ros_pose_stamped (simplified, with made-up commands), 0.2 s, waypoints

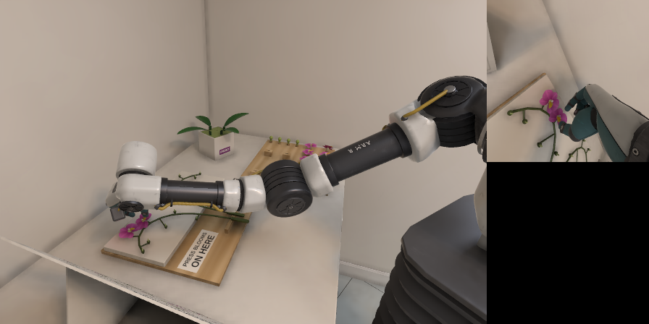R 535 -598 878, -39 -24 -89, 75 -65 -16, 12, tips 15 27 124, 16 66 125, 6 43 74, -10 40 66, -22 39 60. Base. Camera 592 32 1333, -46 -76 -46, -86 51 2
pose: {position: {x: 0.5346, y: -0.5983, z: 0.8778}, orientation: {x: 0.877, y: 0.419, z: -0.235, w: 0.024}}
gripper: {position: 0.0124}
thumb: {thumb_x: 0.0150, thumb_y: 0.0272, thumb_z: 0.1240}
index: {index_x: 0.0156, index_y: 0.0661, index_z: 0.1251}
middle: {middle_x: 0.0060, middle_y: 0.0433, middle_z: 0.0741}
ring: {ring_x: -0.0097, ring_y: 0.0399, ring_z: 0.0661}
little: {little_x: -0.0217, little_y: 0.0390, little_z: 0.0601}
base: {forward: 0.0000, left: 0.0000, turn_left: 0.000}

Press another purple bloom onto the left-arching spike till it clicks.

pose: {position: {x: 0.5350, y: -0.5981, z: 0.8779}, orientation: {x: 0.877, y: 0.419, z: -0.235, w: 0.026}}
gripper: {position: 0.0126}
thumb: {thumb_x: 0.0150, thumb_y: 0.0271, thumb_z: 0.1240}
index: {index_x: 0.0154, index_y: 0.0665, index_z: 0.1251}
middle: {middle_x: 0.0059, middle_y: 0.0432, middle_z: 0.0748}
little: {little_x: -0.0215, little_y: 0.0390, little_z: 0.0602}
